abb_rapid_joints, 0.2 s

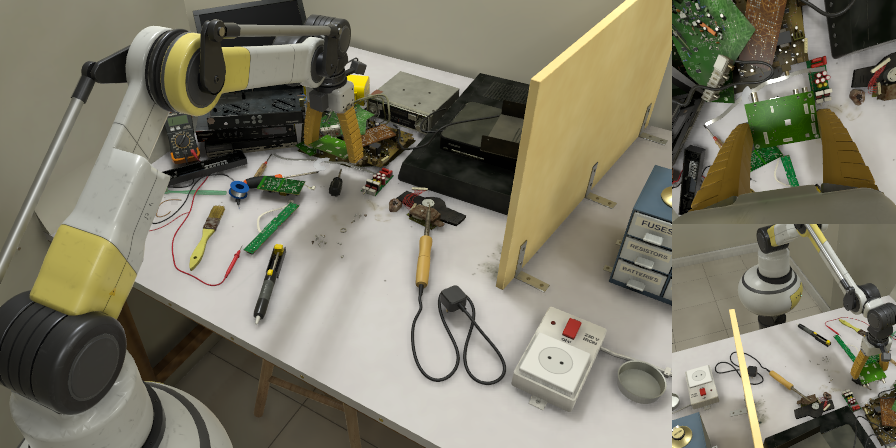R joints 37 57 114 0 90 10, 612 -439 831, 0 0 -100, -74 -68 0, 92. Torso joints 27. Camera -512 -256 1635, 74 -12 -66, -20 -98 -4
MoveAbsJ [37.0,56.6,113.9,-0.2,90.0,10.5], vmax, fine, tool0;
g_MoveTo 91.9;
Set_torso [27.4];

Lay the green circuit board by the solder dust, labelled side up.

MoveAbsJ [37.3,55.4,115.0,-0.1,90.0,10.1], vmax, fine, tool0;
g_MoveTo 78.3;
